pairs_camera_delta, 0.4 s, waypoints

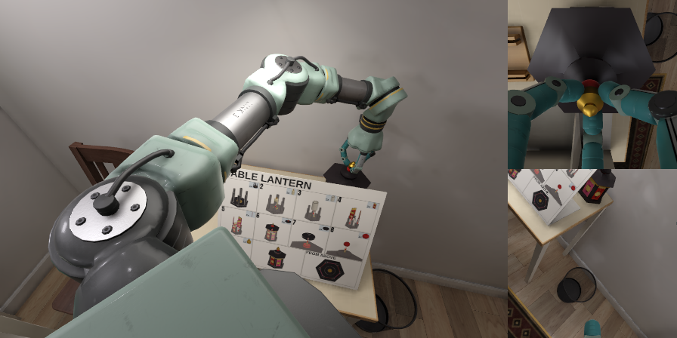R 440 254 170, -21 -25 95, 97 -20 16, 142, tips 0 -82 147, 71 41 147, -71 41 147. L 312 -12 728, 0 68 74, 96 -21 19, 16, tips 0 15 146, 15 -8 146, -14 -7 146. Base. Head 52 47. Camera 716, 0 -68 -73

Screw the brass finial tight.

R: position x=+0 y=+0 z=+0 rotation rx=+0.0 ry=+0.1 rz=-0.1 | L: position x=-2 y=+0 z=+2 rotation rx=-0.1 ry=+40.6 rz=+43.8 grip=-14 thumb thumb_x=+0 thumb_y=-11 thumb_z=-5 index index_x=-13 index_y=+7 index_z=-7 middle middle_x=+16 middle_y=+6 middle_z=-9 | base forward=+0 left=+0 turn_left=+0.0
